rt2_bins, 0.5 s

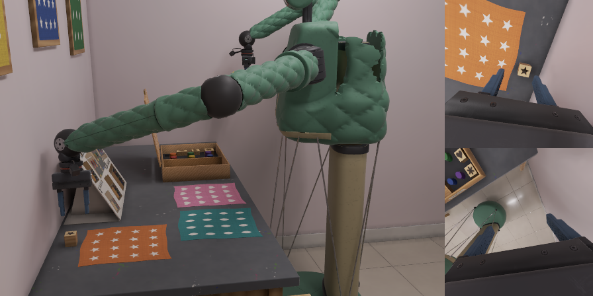R 322 -584 394, 0 0 -100, 0 -100 0, 110. L 799 667 111, -6 17 -98, 96 30 -1, 60. Base. Camera 223 1929 635, 9 -97 -24, -100 -9 -1

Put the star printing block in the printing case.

0 128 128 128 128 128 128 0 132 130 119 128 128 128 116 128 128 128
